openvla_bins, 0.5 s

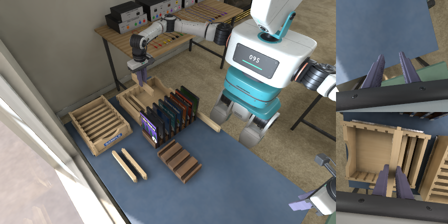R -143 -165 1089, -1 62 78, -75 51 -42, 17. L 436 301 637, -6 55 83, 87 -39 32, 38. Base. Camera 1693, -1 -64 -77

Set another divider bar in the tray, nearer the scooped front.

123 161 172 128 128 128 0 128 128 128 128 128 128 76 128 128 128
